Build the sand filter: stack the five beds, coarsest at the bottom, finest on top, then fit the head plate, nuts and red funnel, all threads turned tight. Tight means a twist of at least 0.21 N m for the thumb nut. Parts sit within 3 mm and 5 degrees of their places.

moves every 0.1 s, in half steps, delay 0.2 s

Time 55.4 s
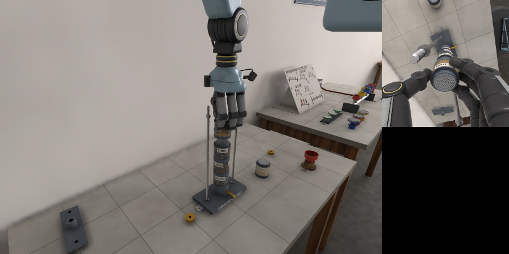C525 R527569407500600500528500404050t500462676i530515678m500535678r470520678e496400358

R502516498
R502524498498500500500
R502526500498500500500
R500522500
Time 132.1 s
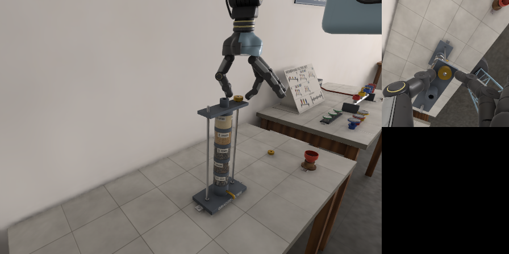C525 R540548418500600500595500469038t500468676i530624657m500529678r470625657e521378363

R500500500500384500500
R502504500500382500500
R500510500498380500500
R500512500498406502500
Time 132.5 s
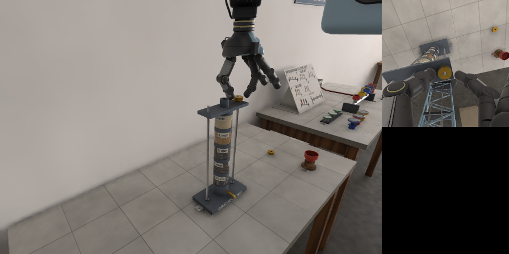C525 R540548418500600500592500539038t500468676i530624657m500529678r470625657e532375367

R500506502500452502500
R500500500
R498498498500500500500
hold
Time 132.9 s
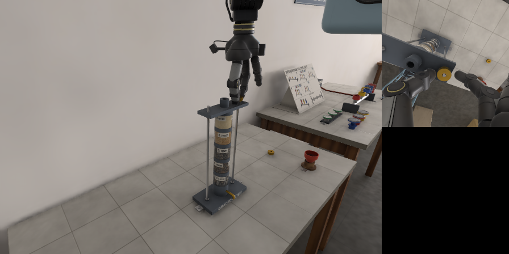C525 R540550419500600500550500587038t500468676i530624657m500529678r470625657e541374372

hold
R502500500500502500500t500503500m500496500
Rt500505500m500495500
R500500500500504500500m500495500
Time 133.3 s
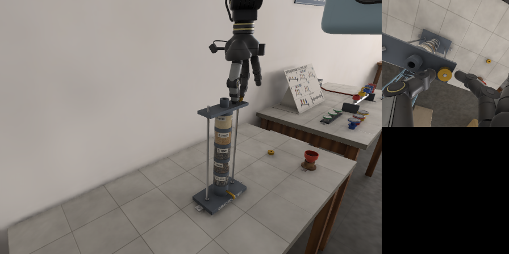C525 R540550418500600500550500586038t500468676i530624657m500529678r470625657e541374371

R500500500t500505500m500495500
Rt500505500m500495500
R500500500500510500500t500499500m500495500
R500500500500548500500t500501500m500498500
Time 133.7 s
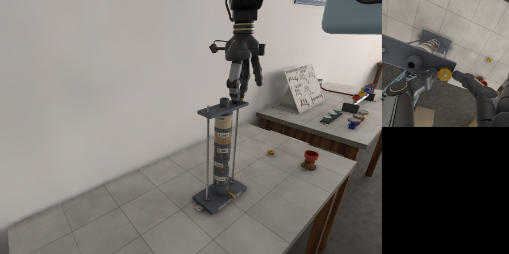C525 R540550418500600500552500585029t500472676i530624657m500524678r470625657e541374371

R500500500500588500500t500506498i500498502m500491497r500497503
R500500498500612500500t500513496i500494505m500484494r500493506
R500500498500620500500t500516494i500493506m500479491e445512481
R500500500500620500500t500515495i500492506r500492506
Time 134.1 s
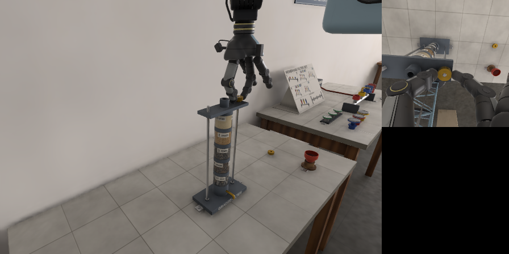C525 R540550418500600500582501557026t500473676i530624658m500522678r470624658e537375370

R500498500500616498500t500515495i500492506m500478491r500492506
R500498500500612498500i500492506r500492506
R500498500500608498500i500492505r500492505
R500498500500604500500i500492505r500492505
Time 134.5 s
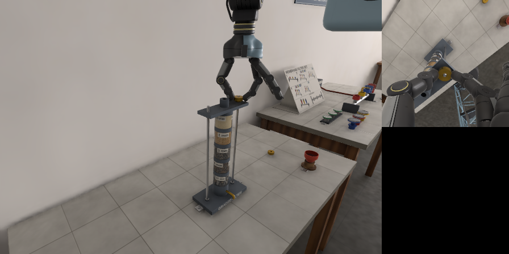C525 R540550418500600499597500477023t500474676i530614665m500521678r470614665e525378366

R500498500502602500500i500492505r500492505e456520478
R500498500500602500500i500492505r500492505
R500498500500600500500i500492504r500492505
R500498500500598498500
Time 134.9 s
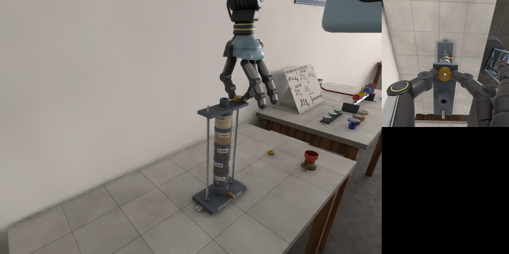C525 R540550418500600500556500417023t500475676i530605671m500521678r470605671e514383361

R500498500500596498500r500495502
R500498500500594500500i500496502r500498501
R500498500500592500500
R502498500500592500500r500498501
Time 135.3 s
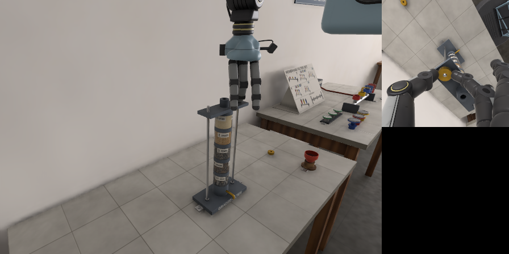C525 R539550418500600500498500400023t500475676i530598675m500521678r470598675e504389357

R500498500500592500500
R500498498500590500500
R500498498500590500500
R500498498500590500500
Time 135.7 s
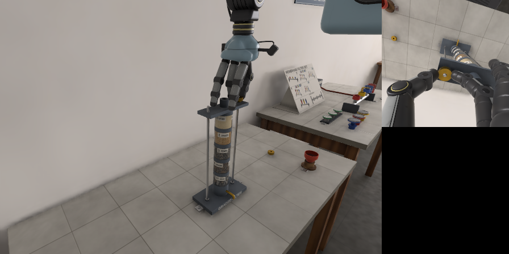C525 R539550418500600500437500422023t500475676i530595676m500521678r470596676e497394354

R500498498500590498500
R500498498500590500500
R500498498500584500500
R500498498500554500500
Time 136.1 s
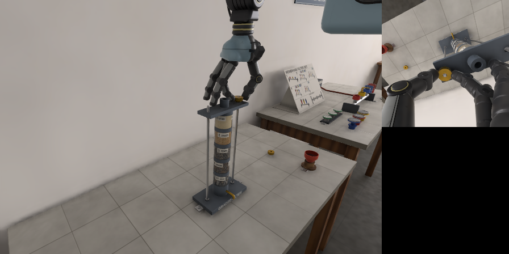C525 R539550418500600500403500475023t500475676i530595676m500521678r470595676e491399351

R500496498498522500500
hold
R500498498
Rt500511496m500483494
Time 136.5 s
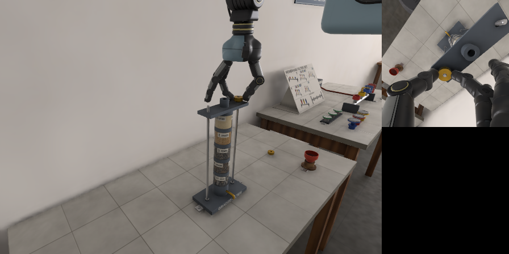C525 R539550418500600500401500515023t500475676i530595676m500521678r470595676e489402350

R500496498500498500500t500504499m500494498
Rt500499500m500501500
R500498498500496500500
R500498498500490500500t500499500
R500496498500464500500m500500499
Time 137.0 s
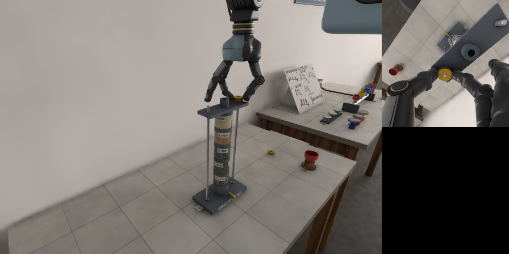C525 R540550418500600500401500515026t500473676i530595676m500523678r470595676e489402350

R500494498502434500500t500497500m500503500
R500492498502414500500t500494500i500510495m500507500r500510495
R500492498500408500500t500493499i500517491r500517491
R502492500500408500500t500497500i500523486m500504500r500522486
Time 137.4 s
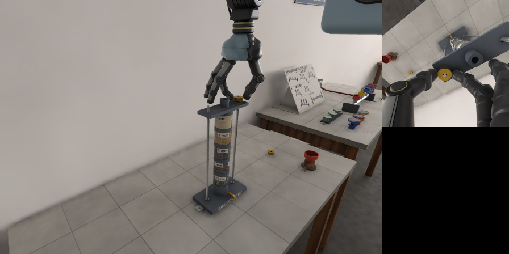C525 R539549418500600500401500483030t500471676i530595676m500524678r470595676e491399350

R500496500500408500500i500519487r500518487
R502498500500408500500t500501500i500513490r500511491
R500500498500408500500r500509493
R502500500500408500500t500501500i500504496
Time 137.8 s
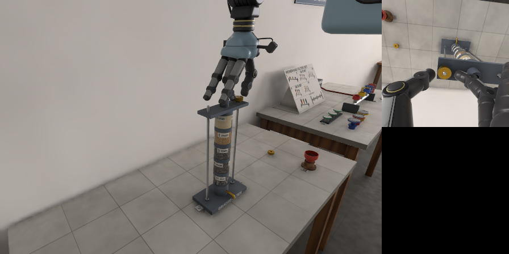C525 R539548418500600500432500426039t500467676i530618663m500529678r470615665e496393352

R502500500500406500500
R500500500500406500500i500502498r500504496
R500500500500404500500
R500500500500404500500i500503497r500502498
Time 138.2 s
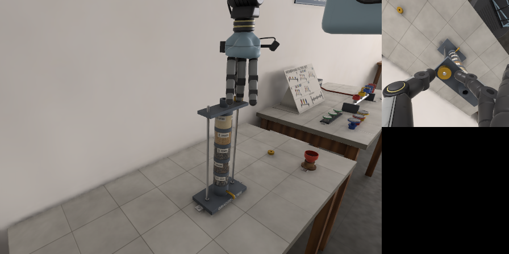C525 R540548418500600500492500400038t500468676i530621661m500529678r470622659e503388356

R502498500500404500500i500505496
R502498500500404500500
R502500500500400500500
R500500500500398500500
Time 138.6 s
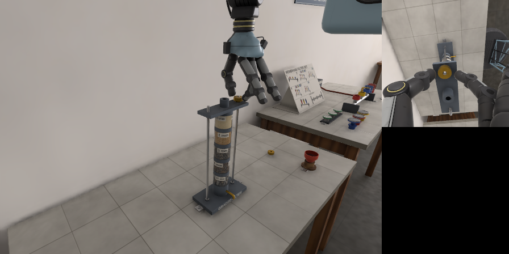C525 R540548418500600500557500418038t500468676i530621660m500529678r470625657e511383359

R502500500500396500500
R500498500500394500500
R502500500500392500500
R500500500500392500500
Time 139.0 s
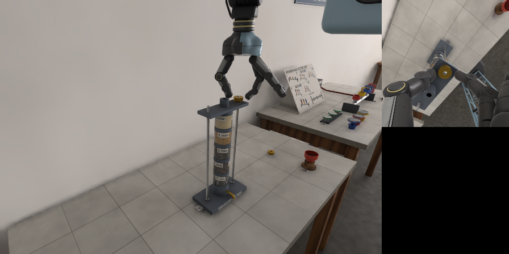C525 R540548418500600500597500477038t500468676i530623658m500529678r470625657e521378363

R502500500500390500500
R500504500500390500500
R500510500500390502500
R500512500498414502500
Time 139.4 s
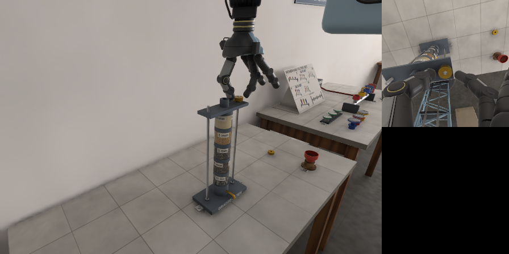C525 R540548418501600500585499553038t500468676i530623658m500529678r470625657e532375367

R502506502498456500500
R500502500500488500500
hold
hold
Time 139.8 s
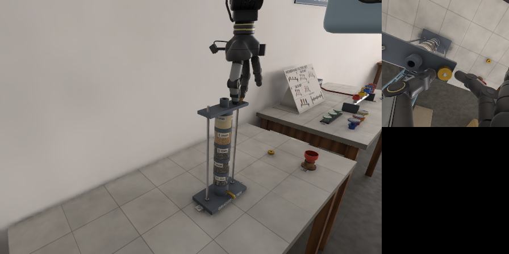C525 R540550418500600500550500587038t500468676i530623658m500529678r470625657e540374371

hold
hold
Rt500502500i500501499m500498500
Rt500505500m500495500
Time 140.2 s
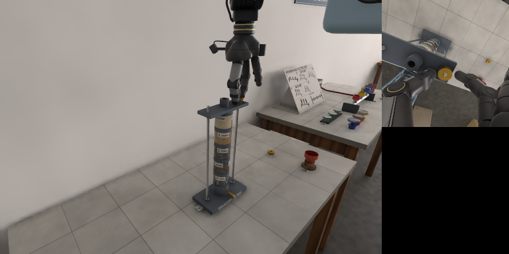C525 R540550418500600500550500587038t500468676i530623658m500529678r470625657e540374371

hold
Rt500505500i500502498m500495500
R500500500500502500500t500505500m500495500
Rt500505500m500495500
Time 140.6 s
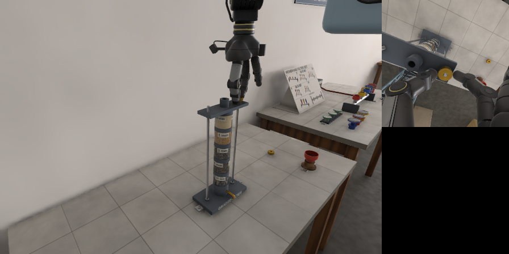C525 R540550418500600500550500587030t500472676i530623659m500525678r470625657e540374371

R500500500500504500500t500501500m500498500
R500500500500516500500t500510496i500500499m500483493r500496503
R500500500500530500500t500520491i500497502m500468485r500493506
R500500500500538500500t500528487i500494505m500459478r500493506
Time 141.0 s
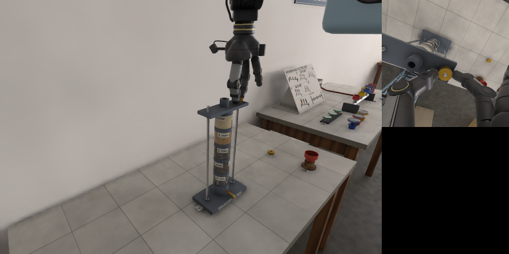C525 R540550418500600500552500585026t500474676i530622659m500523679r470625657e540374371

R500498500500542500500i500493505r500492506
R500498500500542500500i500495504m500460479r500492506
R500498500500542500500i500496503r500492506e469504487
R500498500500542500500i500499501r500492505
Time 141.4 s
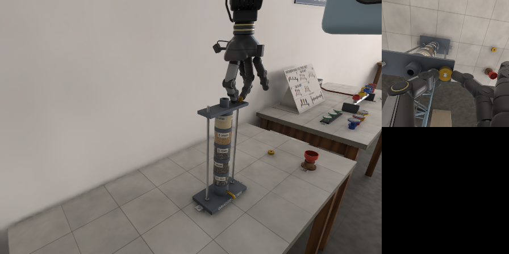C525 R540550418500600500573500568022t500476675i530611668m500521677r470616664e537375370

R500498500500542500500r500492505
R500498500500542500500r500492505
R500498500500542500500i500499500r500492505
R500496500500542500500r500492505
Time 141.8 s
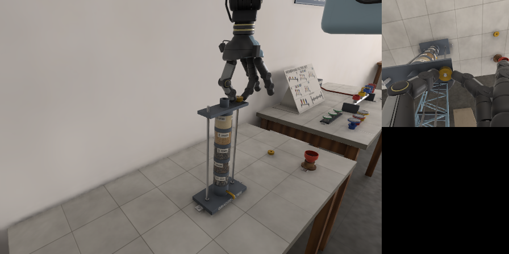C525 R540550418500600500590500543022t500476675i530609670m500521677r470607670e531376368

R500498500500542500500
R500498502500542500500i500495503r500497501
R500496502500542500500i500493504
R500498500500540500500
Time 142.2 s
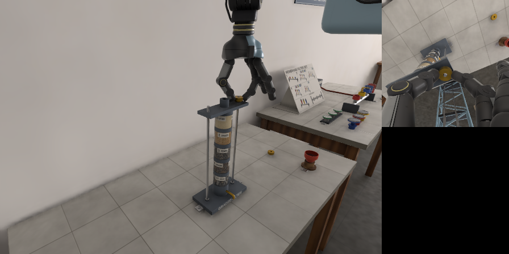C525 R540550418500600500599500515022t500476675i530607670m500521677r470598675e527378366

R502498500500540500500r500497501
R502496502500542500500i500497501
R500496502502542500500
R502496500502542500500i500497501
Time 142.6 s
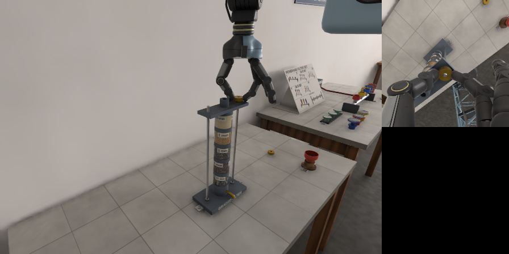C525 R540550418500600500599500486022t500476675i530601674m500521677r470596675e522379365

R502496500500542500500i500496501
R502498502500544500500
R502498502500544500500
R502496500500542500500
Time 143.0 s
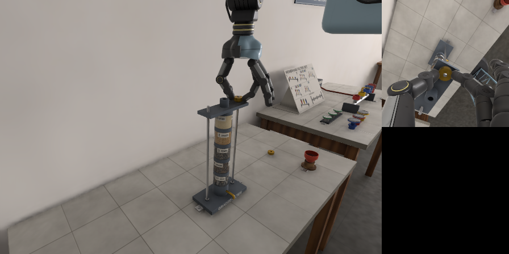C525 R539550418500600500590500457022t500476675i530596676m500521677r470595676e518381363

R502496500500540502500
R502496500502532500500
R502500500500500500500
hold
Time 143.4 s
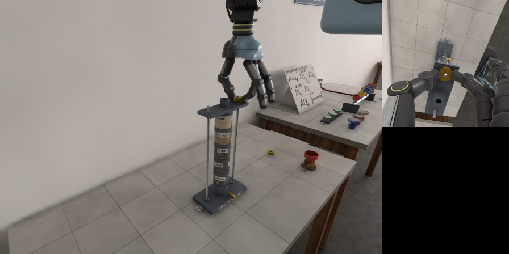C525 R539550418500600500575500434022t500476675i530595676m500521677r470595676e513383361

hold
R500498498
hold
hold
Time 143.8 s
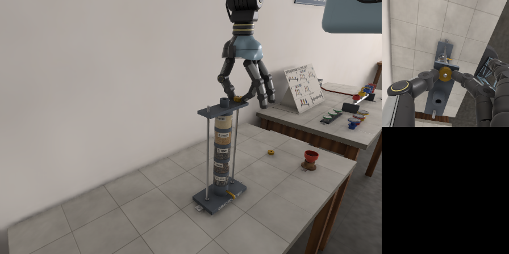C525 R540550418500600500577500437022t500476675i530595676m500521677r470595676e513383361

R502498498500504500500
R500498498500510500500
R500498500500512500500
hold
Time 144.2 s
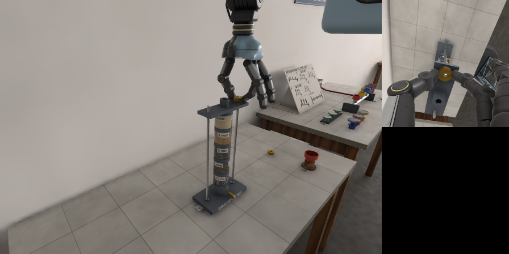C525 R539550418500600500576500435022t500476675i530595676m500521677r470595676e513383361

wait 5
R502498498
hold
hold
Rt500519493m500471487
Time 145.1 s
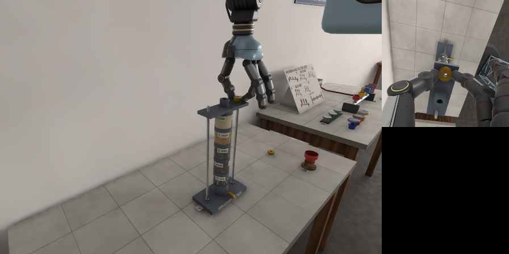C525 R539550418500600500574500433022t500476675i530595676m500521677r470595676e513383361

Rt500506498m500491497
R500496498t500499500m500500501
Rm500501500
Rt500500499
Rt500500499m500500499
Rt500498499i500502499m500503499r500502499
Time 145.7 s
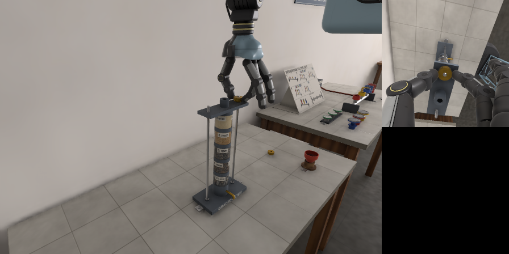C525 R539550418500600500574500432027t500473676i530595676m500523678r470595676e513383361

R502500500t500493500i500512494m500508500r500512494
Rt500491500i500520489m500509500r500517491
Rt500493501m500506501r500517490
Rt500497500i500515490r500516489
Ri500512491r500514489
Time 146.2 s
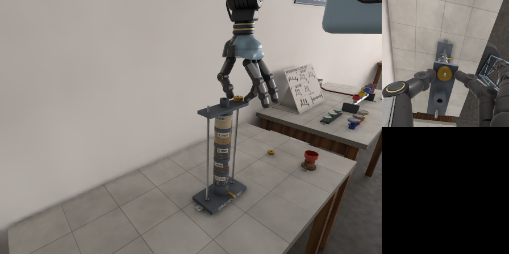C525 R540550418500600500573500432038t500468675i530604671m500529678r470604672e513383361

Ri500510492
Rt500500501r500507495
R500494500
R500474500
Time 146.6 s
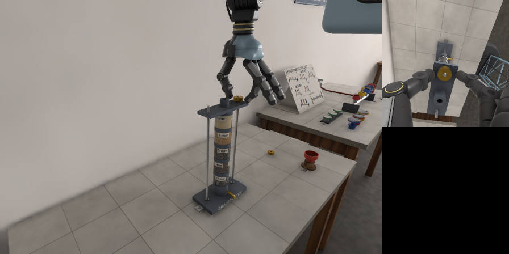C525 R540550418500600500573500432043t500465675i530622659m500532678r470622659e513383361

R502452502
R507436507500498500500
R519438516500496500500
R539456535500494500500
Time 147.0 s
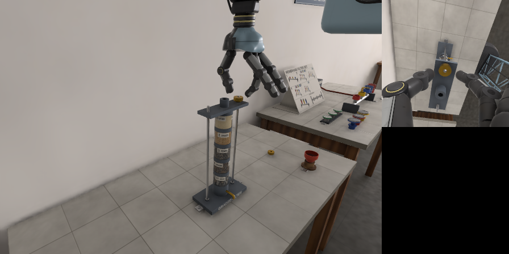C525 R540543418500600500573500432044t500465676i530624657m500532678r470624657e513380358

R558482555500490500500
R576508575500488500500
R583528583498486500500
R584550581500484500500
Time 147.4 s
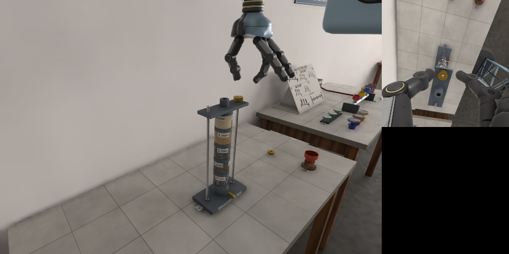C525 R548536426500600500577500436044t500465676i530624657m500532678r470624657e517376358

R578566575500484500500
R571584566502484500500
R561594559502486500500
R558602555502486500500
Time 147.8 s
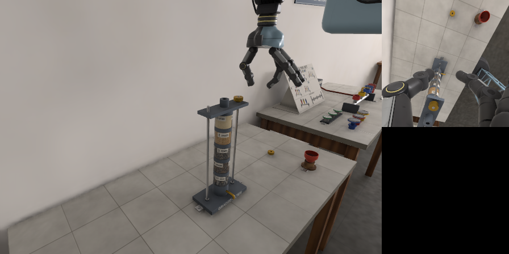C525 R565547442500600499584499445044t500465676i530624657m500532678r470624657e527387375

R556602555502486500500
R556604555502486500500
R556602555504486500500
R554604553504486500500
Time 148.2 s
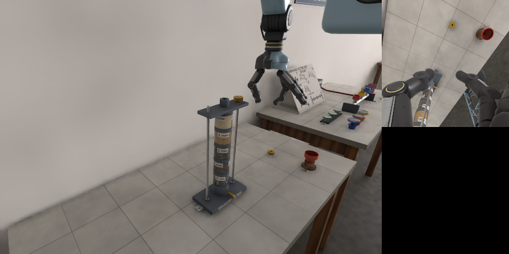C525 R577567454500600499589499454044t500465676i530624657m500532678r470624657e537405391

R554604553504486500500
R554606553502486500500
R552606552502486500500
R544610546502486500500
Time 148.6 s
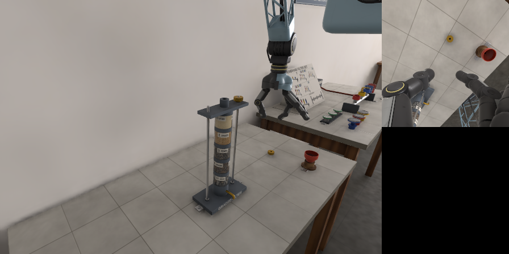C525 R588588464500600499593500464044t500465676i530624657m500532678r470624657e548426402

R533612535504486500500
R522608522504486500500
R513592513504488500500
R503570506502492500500
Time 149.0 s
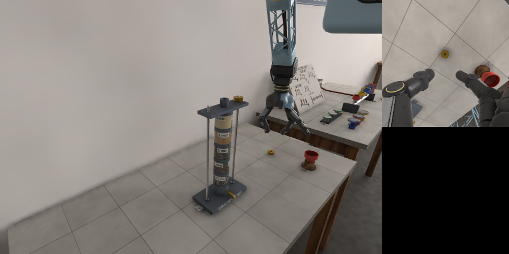C525 R596608472500600498596500472044t500465676i530624657m500532678r470624657e558450408

R500546504
R498522502502498498500
hold
R498500500502500500500
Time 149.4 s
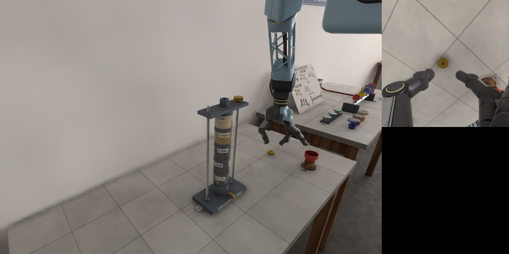C525 R598624474500600499598500478044t500465676i530624657m500532678r470624657e563465409

hold
R500504500
R496516502
R494534503
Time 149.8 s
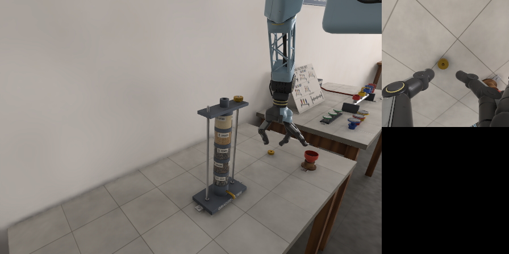C525 R598624474500600500598500478044t500465676i530624657m500532678r470624657e563466409

R494548505e512550497
R496554506
R498546502
R498532500
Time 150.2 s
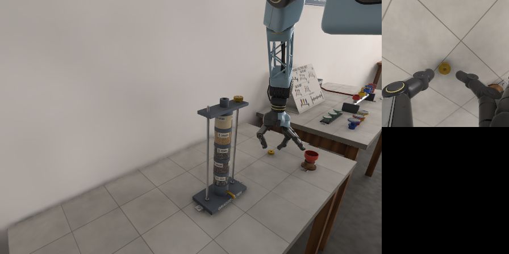C525 R597632475500600500598500478044t500465676i530624657m500532678r470624657e564472408

R500514500502500500500
hold
hold
hold
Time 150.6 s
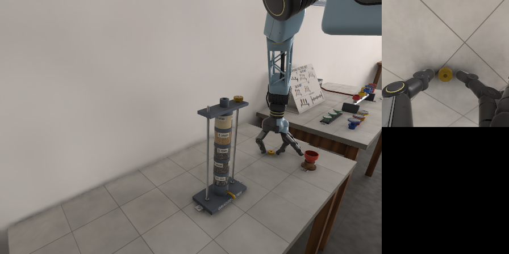C525 R597637475500600500598500478044t500465676i530624657m500532678r470624657e565480407

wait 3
R500502502
hold
hold
Rt500501500m500499500
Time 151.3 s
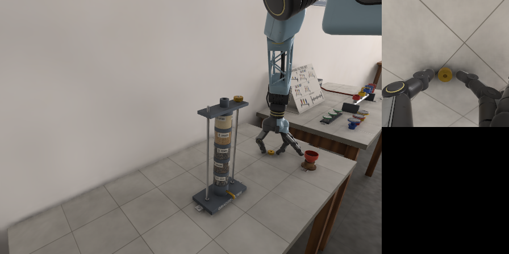C525 R597637475500600500598500478044t500465676i530624657m500532678r470624657e566479407

Rt500505500m500495500
Rt500506500m500494500
hold
Rt500506500m500494500
Rt500506500m500494500
Rt500506500m500494500
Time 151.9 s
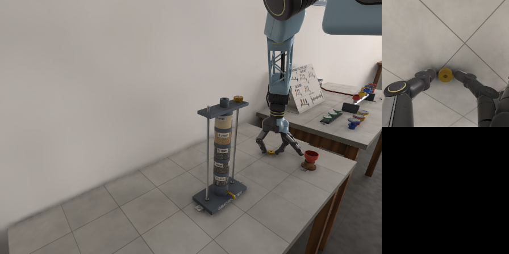C525 R597637476500600500598500478035t500469676i530624657m500527678r470624657e566480407

Rt500506500m500494500
Rt500502499m500497499
R500502498t500505498i500498502m500492497r500497502
Rt500509497i500493506m500486495r500493506
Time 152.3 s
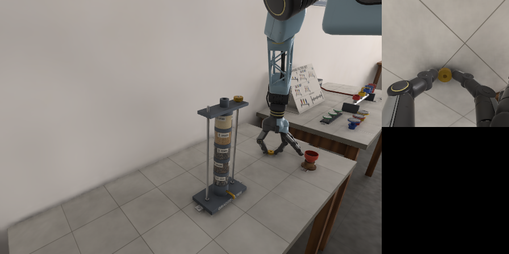C525 R597637476500600500598501478026t500474677i530624657m500523679r470624657e566479407

Rt500511496m500484494r500493506
Ri500492506r500492506
R502486500i500492506r500492506
R502460500500496500500i500492506r500492506
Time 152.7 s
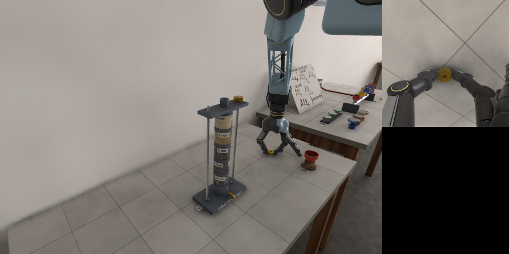C525 R597637475500600500598501478024t500474676i530619662m500521678r470619661e566479407

R498424498500494500500i500492505r500492505
R493392493500492500500i500492505r500492505
R481376482500492500500i500492505r500492505e454374500
R466372469498490500500i500492505r500492505
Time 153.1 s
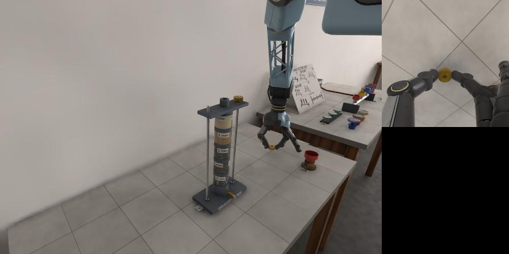C525 R597627475499600501598501481024t500475676i530609669m500521678r470609669e564471408

R454380454498490500500i500492505r500492504
R444386447498490500500
R439390441498490500500
R437392441498490500500i500499500r500496502
